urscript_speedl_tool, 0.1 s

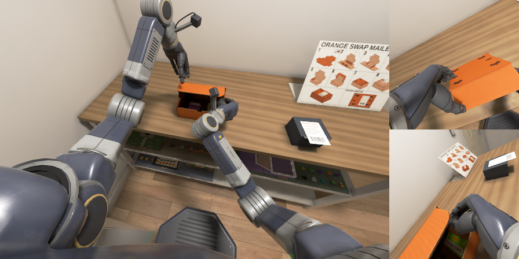R 131 416 478, -7 36 93, 100 5 6, 0, tips 16 39 124, 20 52 125, 4 51 125, -11 42 119, -27 47 109. L -42 333 526, 15 92 -36, -15 -34 -93, 80, tips 15 1 125, 21 -94 125, 4 -94 125, -13 -95 121, -27 -93 108. Base. Head 12 53. Camera 539, 0 80 60, 100 0 0

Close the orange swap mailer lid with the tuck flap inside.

speedl(in_tool([0.000, 0.000, 0.000, 0.00, 0.00, 0.00]), a=5) # right
rq_move(254) # right
set_thumb([0.000, 0.000, 0.000]) # right
set_index([0.000, 0.000, 0.000]) # right
set_middle([0.000, 0.000, 0.000]) # right
set_ring([0.000, 0.000, 0.000]) # right
set_little([0.000, 0.000, 0.000]) # right
speedl(in_tool([0.114, -0.033, 0.012, -0.47, -0.78, 0.33]), a=5) # left
rq_move(44) # left
set_thumb([0.000, 0.000, 0.000]) # left
set_index([0.000, 0.000, 0.000]) # left
set_middle([0.000, 0.000, 0.000]) # left
set_ring([0.000, 0.000, 0.000]) # left
set_little([0.000, 0.000, 0.000]) # left
set_base([0.000, 0.000, 0.00])
set_head([0.00, 0.00])
